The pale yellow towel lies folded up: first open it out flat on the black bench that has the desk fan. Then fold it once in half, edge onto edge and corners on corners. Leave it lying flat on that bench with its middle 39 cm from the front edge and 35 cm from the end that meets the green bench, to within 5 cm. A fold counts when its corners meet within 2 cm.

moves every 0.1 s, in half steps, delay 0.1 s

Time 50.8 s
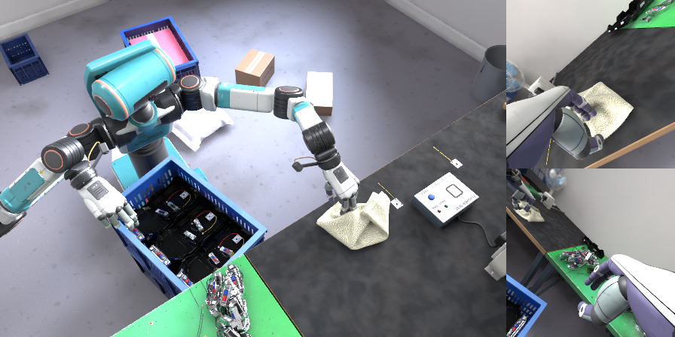C554 R415725374519597483573474437030t515525622i523570623m507570623r491531579l482532571e323735386 L554759404505600494436508576034t515477622i524428623m506428623r491468579l482468570e522749499

L500518502
L500514502
hold
hold
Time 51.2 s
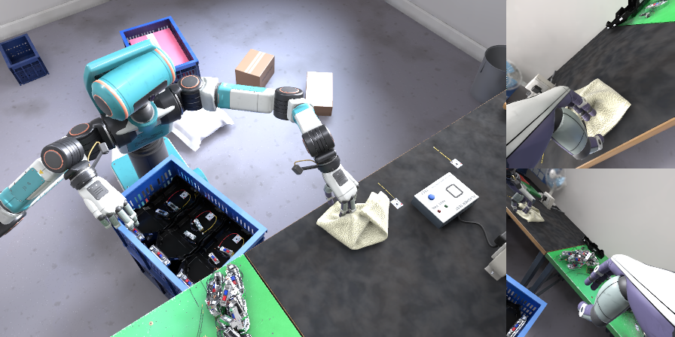C554 R415725374519597483573474437030t515525622i523570623m507570623r491531579l482532571e323735386 L554762404505600494436507577034t515477622i524428623m506428623r491468579l482468570e522750499

L500506500
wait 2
L500506502498500498500
L498508502495500495500t500498500i500502500m500502500
L498508502495500495500i500503499m500502499
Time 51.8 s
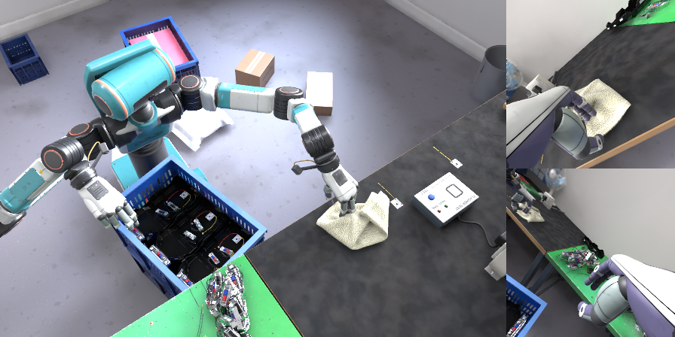C554 R415725374519597483573474437030t515525622i523570623m507570623r491531579l482532571e323735386 L554762404506600492436510576034t515477622i524428623m506428623r491468579l482468570e522751501

L498506502495500495500t500497500i500504500
L500506500495500497500t500495499m500502499
L502506498498500498500t501488497i499508499m500505499r500501496l501501498
L502506498500500498500t502480494i499512498m500509498l501501496
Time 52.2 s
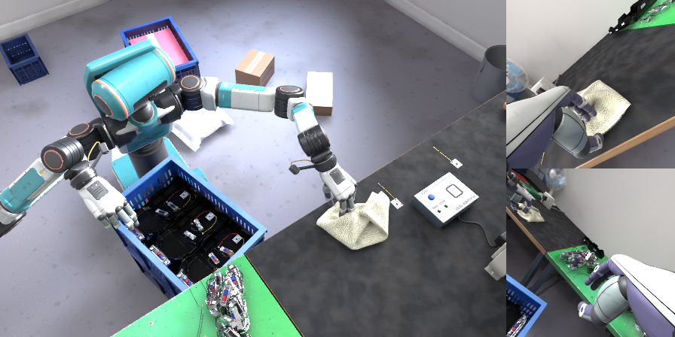C554 R415725374519597483573474437030t515525622i523570623m507570623r491531579l482532571e323735386 L554763404510599488437516576028t515473622i524430623m506431622r491468579l482468570e523752503

L502504500498500498500t502481493i499512497m500510497r500501496l502501496
L502504500498500498500t501487495i499511498m500508498r500501496l502500496
L502502498497500496500t500493498i499507499m499506499r500501496l502500496
L500500498495500497500r500501496l501501496
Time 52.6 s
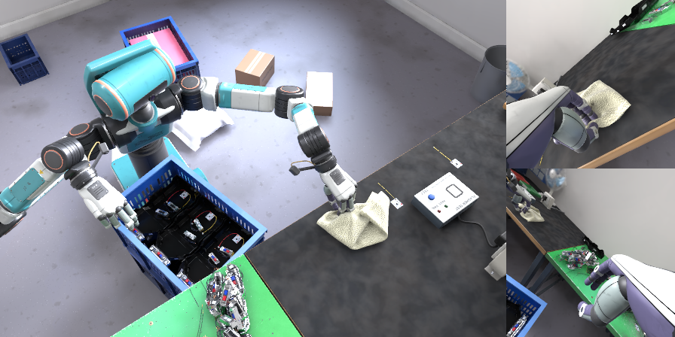C554 R415725374519597483573474437030t515525622i523570623m507570623r491531579l482532571e323735386 L555763403512598486437518575002t517457617i523440622m506440620r491470574l483469565e523753504

L500500500495500497500t501492498i500507499m500505499r500501496l501501496
L502500500495500495500t501491496i500508498m500506498r500501496l500501496
L502500498495500495500t501490496i499509498m500506498r500501496
L502500498495500497500t501489496i499509497m500507498r500501496l500500498
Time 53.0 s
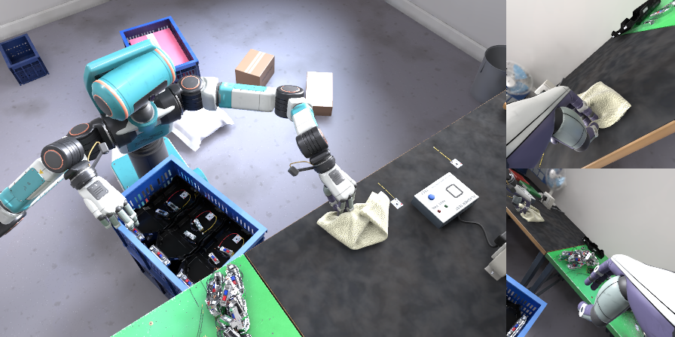C554 R415725374519597483573474437030t515525622i523570623m507570623r491531579l482532571e323735386 L555763403515597483438523575001t517457618i523441622m506442620r492471570l483470560e523754505

L502498498r500501496l500499498
L502498498t501488495i499510497r500500496
L502498498m499507497
L502498498r500500497
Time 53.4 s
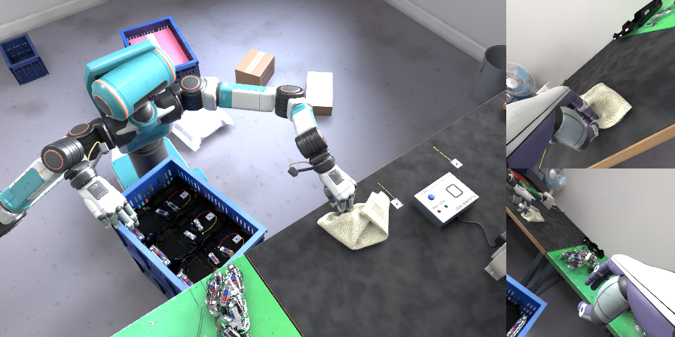C554 R415725374519597483573474437030t515525622i523570623m507570623r491531579l482532571e323735386 L556763402516597481438525574000t517457619i524441622m507442621r492472566l483469557e523754505

Lr500500497l501500500
hold
L502498500m500507497
hold
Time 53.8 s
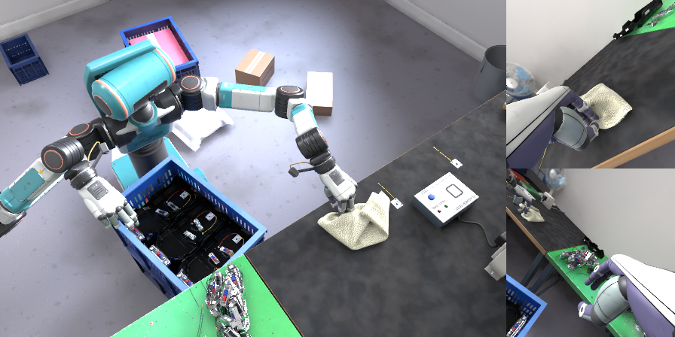C554 R415725374519597483573474437030t515525622i523570623m507570623r491531579l482532571e323735386 L556763402516597481438525574000t517457619i524441622m506443621r492472564l483469556e523754505

Lt500487495
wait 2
L498496498498500498500i498511497m500508497
L498490498
L497482496497502496500t500487494
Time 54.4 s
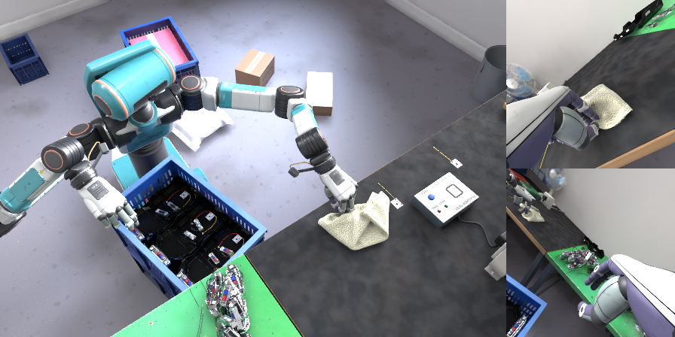C554 R415725374519597483573474437030t515525622i523570623m507570623r491531579l482532571e323735386 L556762401517597480438526574000t517457619i525441622m507443622r492472564l483469556e523754505

L497476494495502497500t500486493i497512496m499509496
L497472492495502497500
L497468492495502495500e499484496
L494462491495502495500t501486494
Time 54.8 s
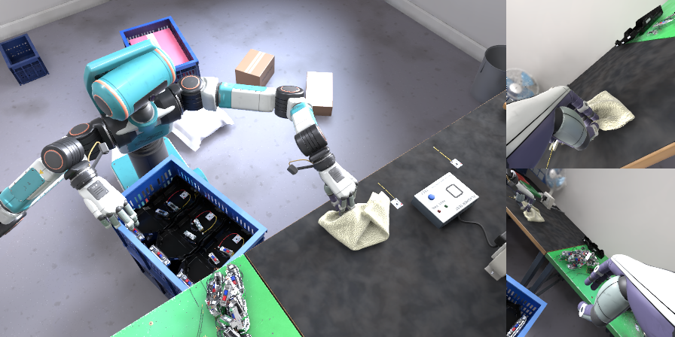C554 R415725374519597483573474437030t515525622i523570623m507570623r491531579l482532571e323735386 L555756399519595477440530574000t517457619i524441622m506443622r492472564l483469556e523752504

L494456491493502495500
L492452491493502495500
L490448492493500493500
L490446492493500493500
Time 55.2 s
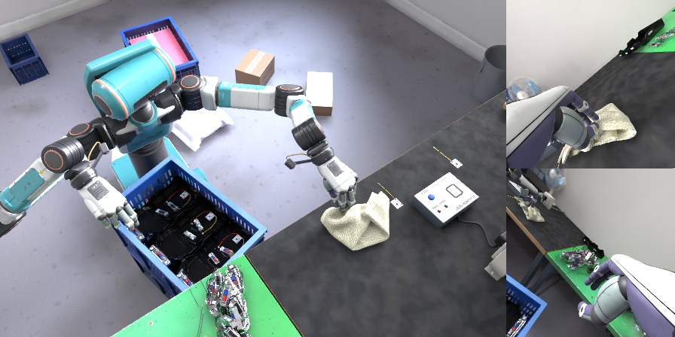C554 R415725374519597483573474437030t515525622i523570623m507570623r491531579l482532571e323735386 L554746397523593472442537573000t517456619i524441622m506443622r492472564l483469556e522749502

L490448492493502493500
L492450491493502495500
L490454492493500495500
L493466495495500497500
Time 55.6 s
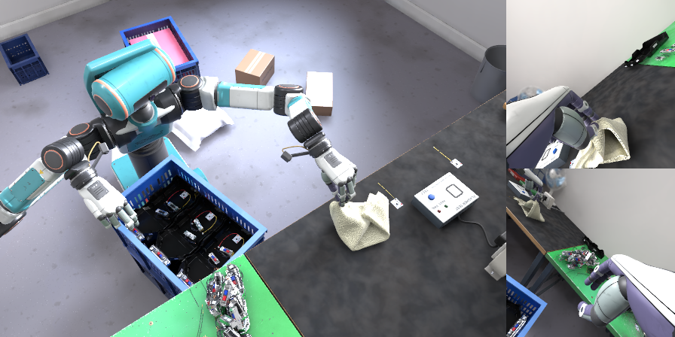C554 R415725374519597483573474437030t515525622i523570623m507570623r491531579l482532571e323735386 L552735395527590467444543571000t517456619i524441622m506443622r492472564l483469556e521745499

L496478499495500497500
L498490498498500498500
hold
hold
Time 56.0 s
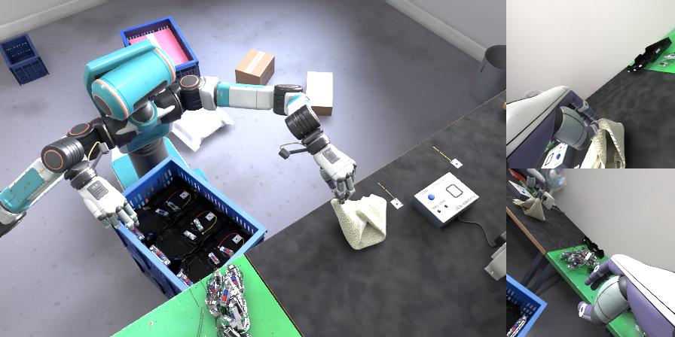C554 R415725374519597483573474437030t515525622i523570623m507570623r491531579l482532571e323735386 L552732394527590465445544571000t517456619i524441622m506443622r492472564l483469556e521745498

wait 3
L500496500
L498486498498500498500e500490498
L493474495e497484496
L490456490495502497500
L487438484491502494500
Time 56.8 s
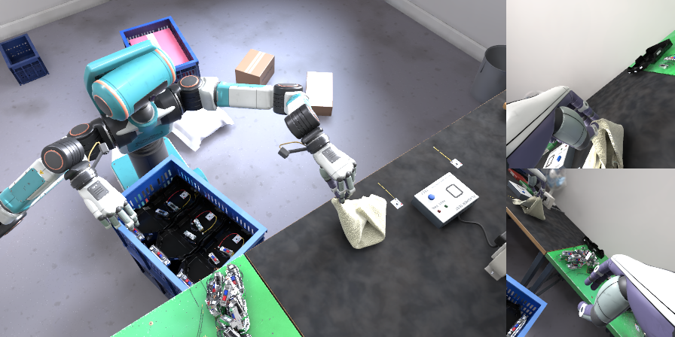C554 R415725374519597483573474437030t515525622i523570623m507570623r491531579l482532571e323735386 L551728393528589464446546570000t517456619i524441622m506443622r492472564l483469556e520742496

L485428482490500492500
L485426482490500492500
L482424481490502492500
L482426481488502492500
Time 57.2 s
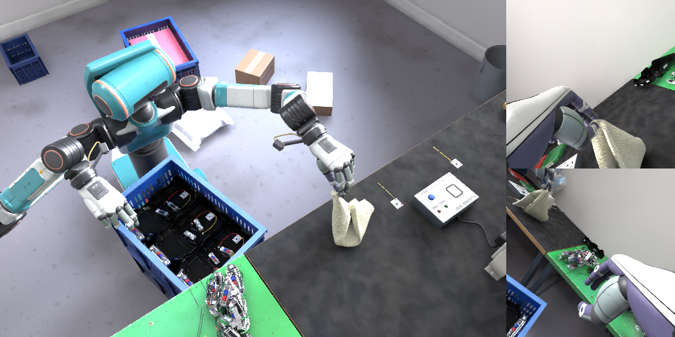C554 R415725374519597483573474437030t515525622i523570623m507570623r491531579l482532571e323735386 L548713389533584457449554567000t517456619i524441622m506443622r492472564l483469556e517735490

L480426481489502494500e482460479
L480426479489500494500
L478426480488500492500
L478434478490502492500
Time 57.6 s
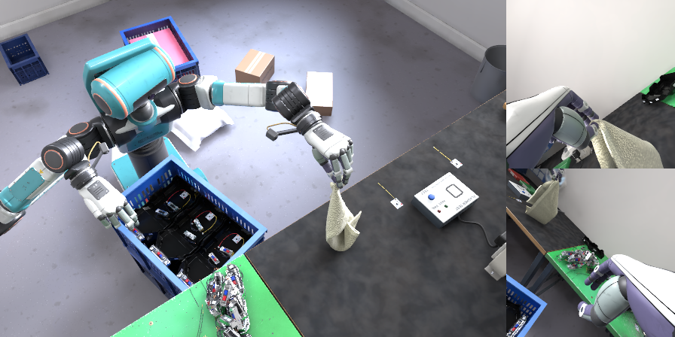C554 R415725374519597482573474437030t515525622i523570623m507570623r491531579l482532571e322735386 L543696384537579450453562563000t517456619i524441622m506443622r492472564l483469556e513727485

L476428480488502490500
L474424480488500490500
L474432478490502492500
L476434480490502492500
